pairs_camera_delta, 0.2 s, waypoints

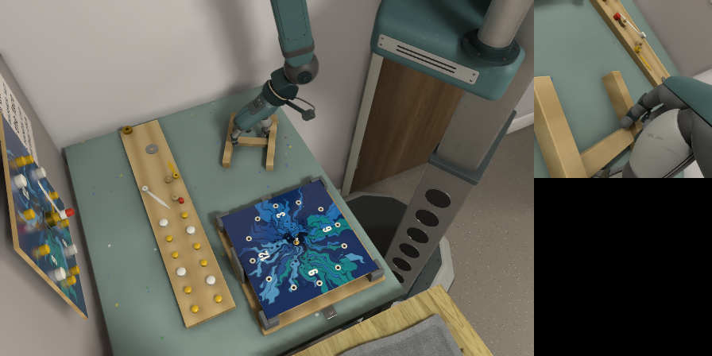R -43 -99 1097, -8 46 89, -93 29 -24, 36, tips 14 12 124, 16 82 125, 7 44 74. Base. Camera 840, -1 -60 -80

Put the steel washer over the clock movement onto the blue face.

position x=-3 y=-4 z=+3 rotation rx=-7.4 ry=+8.5 rz=+8.1 grip=-1 thumb thumb_x=+1 thumb_y=+0 thumb_z=+0 index index_x=+0 index_y=+0 index_z=+0 middle middle_x=+0 middle_y=+0 middle_z=+0
